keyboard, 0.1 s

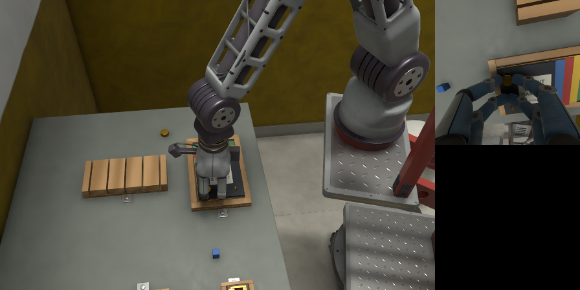R -9 759 551, -1 100 0, 3 1 100, 15, tips 18 -15 146, 18 15 147, -18 5 143, -18 -6 143. Base. Camera 1660, 0 74 67, 100 0 0

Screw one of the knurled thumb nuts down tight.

> a1 s4 e12 x14
